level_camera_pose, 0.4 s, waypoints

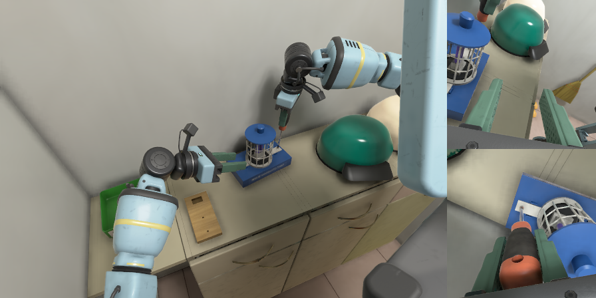R 171 496 626, -3 100 9, -49 6 -87, 31. L 6 471 426, 86 36 37, 47 -24 -85, 44. Base. Camera 690, -4 71 71, 100 6 0
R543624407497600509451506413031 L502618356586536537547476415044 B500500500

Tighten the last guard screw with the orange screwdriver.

R543625406496600509416502445000
